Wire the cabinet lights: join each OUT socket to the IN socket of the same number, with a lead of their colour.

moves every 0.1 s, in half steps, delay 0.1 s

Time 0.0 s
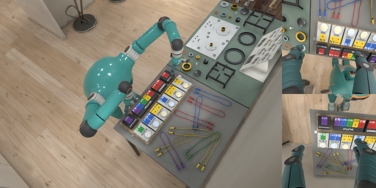C561 R445801388500600501550499586126t500425646i512574647m488574647e392766339 L517803455501600500450500414126t500575645i512426647m488426647e500769525

hold
R498492501e513508494 L498492501e510508497
R496474501497500499500e533514485 L496472501499500498500e523514493
R499458503e542508487 L499456503e526508490
R499450503499500498500e539500492 L499448503499500498500e520498485
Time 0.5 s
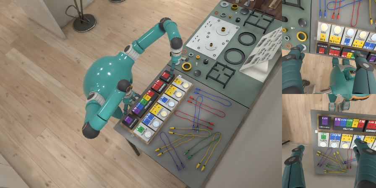C561 R444797389501600500550500586126t500425646i512574647m488574647e395767338 L516799455502600499449500414126t500575645i512426647m488426647e502770524

R498452501e535496497 L499452503e512488486
R501460497e521488502 L500460500e499474492
R505478496501500502500e505484503 L503480497501500502500e495474497
R506500498501500504500 L507504496
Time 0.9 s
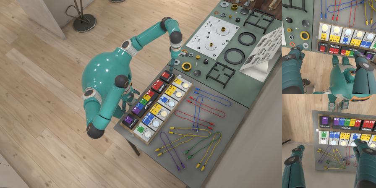C561 R444787389502600500550499586126t500425646i512574647m488574647e402766337 L516789455502600499449500414126t500575645i512426647m488426647e505767521

R506508498 L505512496503500501500
L502506499503500501500
hold
hold
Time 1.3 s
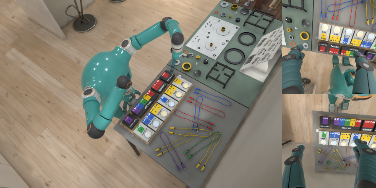C561 R445788388500600501550500586126t500425646i512574647m488574647e402765337 L517790455501600500449501414126t500575645i512426647m488426647e505766521

hold
B498505496
R500500500 B494513491
B490521485
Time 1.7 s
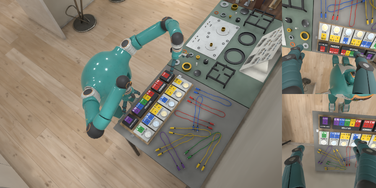C561 R444788388500600501551499586126t500425646i512574647m488574647e402765338 L517790454501600501449501414126t500575645i512426647m488426647e505766521

B488527481
B486530478
B486530478
B487528479
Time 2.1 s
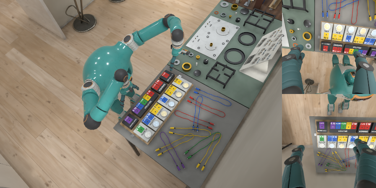C561 R441787401500600500557499582126t500425646i512574647m488574647e394765353 L518790462501600500443501418126t500575645i512426647m488426647e511766528

B490523483
B493517488
B496508494
hold
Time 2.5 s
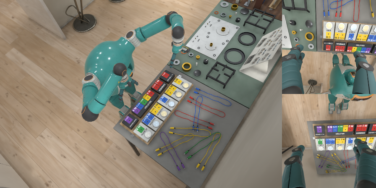C561 R440787408500600500560500580126t500425646i512574647m488574647e391765361 L519790466501600500440500420126t500575645i512426647m488426647e514766532

L498498494
hold
hold
hold
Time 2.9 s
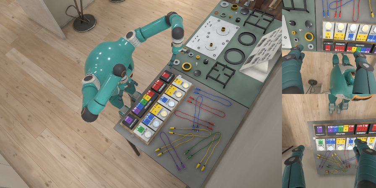C561 R439787407500600500560499580126t500425646i512574647m488574647e391765361 L518790465501600500440501420126t500575645i512426647m488426647e514766531

hold
hold
Rt500505500i500495500m500495500 L506518486t500495500i500505500m500505500e500498494
Rt500512500i500488500m500488500 L516540470t500488500i500512500m500512500e500498487
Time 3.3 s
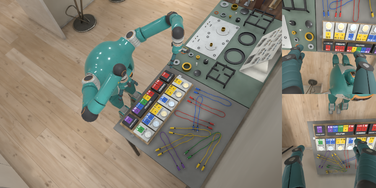C561 R439787407500600500560499580126t500425646i512573647m488573647e391765361 L518790464501600500440501420126t500575645i512426647m488426647e514766531

Rt500511500i500489500m500489500 L526566450t500488500i500512500m500512500e501500477
Rt500509499i500490499m500490499 L536586434t500490500i500511500m500511500e507514462
Rt500507499i500490499m500490499 L540594427t500493500i500511500m500511500
Rt500506500i500489500m500489500 L539598425500498500500t500495500i500511500m500511500
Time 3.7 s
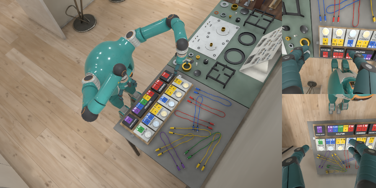C561 R439788407500600500560500580103t500439646i512559647m488559647e391765361 L525806453501600501440501420102t500561646i512441647m488441647e514767526

Rt500506500i500488500m500488500 L539598425t500495500i500511500m500511500
Rt500507500i500487500m500487500 L540600427t500494500i500511500m500511500
Rt500508500i500488500m500488500 L535604432t500492500i500511500m500511500
Rt500508500i500488500m500488500 L530612442498500501500t500491500i500511500m500511500
